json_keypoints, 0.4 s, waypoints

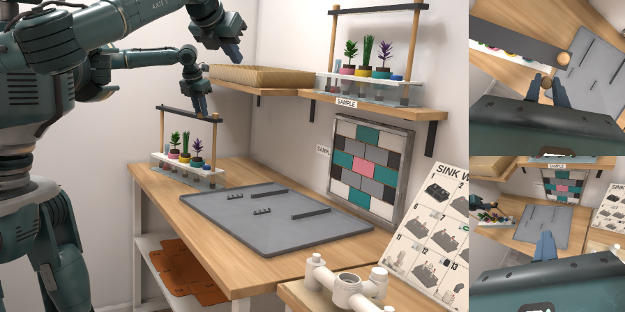R 463 231 497, 15 77 -62, 98 -18 0, 0. L 141 672 291, 10 33 -94, 96 -29 0, 23. Base. Camera 884 -705 517, -39 89 -24, 91 41 5
{"right": {"points": [445.6, 138.3, 571.6, 453.3, 232.7, 497.2, 473.0, 229.1, 497.3]}, "left": {"points": [128.4, 632.2, 403.8, 161.3, 665.4, 291.3, 120.4, 678.0, 291.1]}, "base": [0.0, 0.0, 0.000]}

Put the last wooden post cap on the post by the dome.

{"right": {"points": [445.7, 138.7, 572.2, 453.3, 233.1, 497.7, 472.9, 229.4, 497.8]}, "left": {"points": [2.2, 710.4, 429.9, 22.2, 748.2, 317.3, 2.8, 753.1, 317.3]}, "base": [-0.2, 0.1, 0.000]}
